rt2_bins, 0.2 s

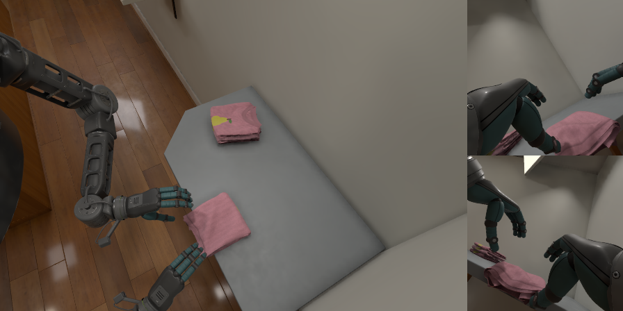R 374 -212 47, 74 51 -44, 43 14 89, 80, tips 15 -1 124, 21 94 125, 4 94 126, -13 94 122. L 374 -92 91, 76 -18 -62, -63 0 -77, 80, tips 15 1 124, 21 -94 126, 4 -94 126, -13 -94 122. Base. Camera 421 -390 816, 18 50 -85, 95 -30 2

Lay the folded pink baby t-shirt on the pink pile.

0 127 130 127 130 126 128 42 128 128 128 128 128 128 128 128 128 128 128 128 122 124 120 125 111 129 42 128 128 128 128 128 128 128 128 128 128 128 128 128 128 128
